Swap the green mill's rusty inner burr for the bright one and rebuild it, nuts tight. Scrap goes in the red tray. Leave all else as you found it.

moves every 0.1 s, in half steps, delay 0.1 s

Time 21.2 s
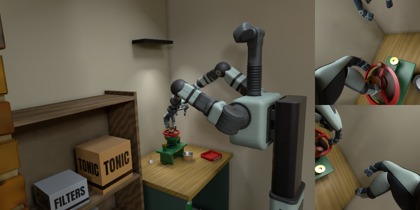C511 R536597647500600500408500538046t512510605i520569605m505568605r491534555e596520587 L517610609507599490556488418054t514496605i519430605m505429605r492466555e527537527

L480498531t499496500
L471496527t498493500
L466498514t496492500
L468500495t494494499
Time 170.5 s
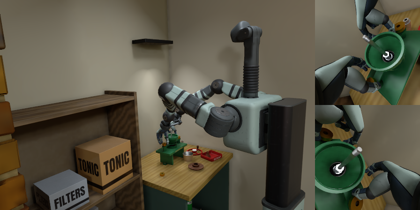C511 R516630623513599495406514532051t517506604i520570605m505571605r492534555e590544588 L504631591508599489560486421050t514493605i520430605m505430605r492466555e512539520

R521500520t496503500 L477500497t498502500
R535498511t500499500 L477498509t501497500
R542496497t502497500 L478496521
R542500485 L482496531t502493500
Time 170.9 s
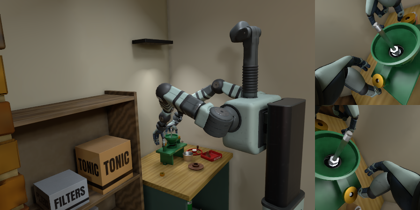C511 R520630627513599496406513532042t511515604i520570605m505571605r492534555e592544590 L498632591509599488560486421056t510498604i520430605m505430605r492466555e510540518

R533502474t503490501 L492496537t504491500
R521504467t506486501 L505496534t506491501
R508504463t508481501 L520496518t505495500
R502504461t512479501 L531496499t501500500
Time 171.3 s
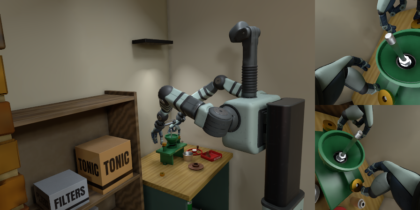C511 R525630624513599496406513532038t504520603i520570605m505571605r492534555e596538591 L496632599509599488560486421048t513490604i520430605m505430605r492466555e512543522

R512500469t516482501 L533496481t499502500
R526496490t510494500 L528498469
R523500501t499504500 L519502465t498505500e486496485
R511502502t495508500 L510504463t495509500
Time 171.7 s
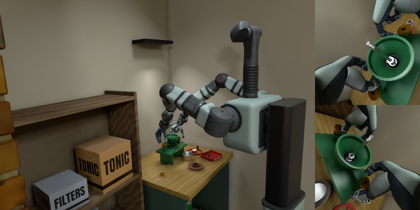C511 R529630620513599496406514532059t519499604i520570605m505571605r492534555e597536590 L503631595509599489560486421042t517485604i520430605m505430605r492466555e513541522

Rt495508500 L495502466t494509500
L486500472t494507500
L488500482t495503500
Lt499500500
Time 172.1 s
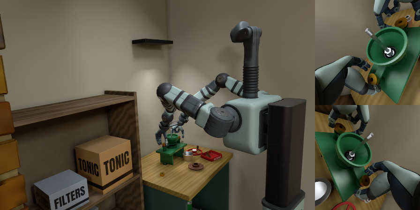C511 R529630620513599495406514532051t513507604i520570605m505571605r492534555e598536591 L502631589508599489560486421053t511495604i520430605m505430605r492466555e510540518

Lt501497500
R504498499
Lt502497500
L502498498
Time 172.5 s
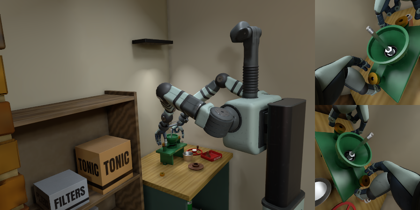C511 R529630620513599495406514532050t513507604i520570605m505571605r492534555e598536591 L502631589509599489560486421051t512493604i520430605m505430605r492466555e509539517

hold
L502498500
hold
L502498500
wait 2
